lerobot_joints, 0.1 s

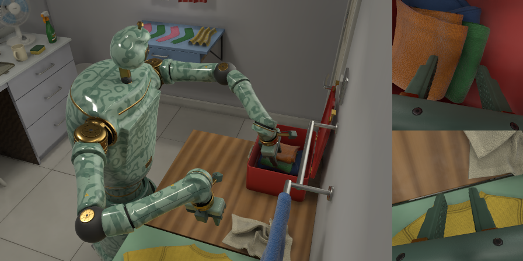R joints 90 62 -70 106 -120 103 -77, 527 -280 121, 11 24 -96, 99 -4 10, 30. L joints 113 6 -115 62 -123 96 23, 669 115 86, 25 31 -92, -3 -94 -33, 52. Torso joints 212. Base. Camera 752 -948 1026, -29 74 -61, 94 34 -4
{"right_j1.pos": 90.4, "right_j2.pos": 61.7, "right_j3.pos": -70.0, "right_j4.pos": 106.4, "right_j5.pos": -120.2, "right_j6.pos": 103.0, "right_j7.pos": -77.0, "right_grip.pos": 28, "left_j1.pos": 113.3, "left_j2.pos": 6.2, "left_j3.pos": -114.7, "left_j4.pos": 61.7, "left_j5.pos": -122.5, "left_j6.pos": 96.1, "left_j7.pos": 22.9, "left_grip.pos": 47, "t1.pos": 211.6, "forward.pos": 0.0, "left.pos": 0.0, "turn_left.pos": 0.0}

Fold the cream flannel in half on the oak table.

{"right_j1.pos": 90.4, "right_j2.pos": 61.7, "right_j3.pos": -70.0, "right_j4.pos": 106.4, "right_j5.pos": -120.2, "right_j6.pos": 103.0, "right_j7.pos": -77.0, "right_grip.pos": 28, "left_j1.pos": 112.8, "left_j2.pos": 8.8, "left_j3.pos": -112.0, "left_j4.pos": 63.5, "left_j5.pos": -121.4, "left_j6.pos": 93.7, "left_j7.pos": 24.1, "left_grip.pos": 51, "t1.pos": 211.6, "forward.pos": 0.1, "left.pos": 0.1, "turn_left.pos": 0.0}
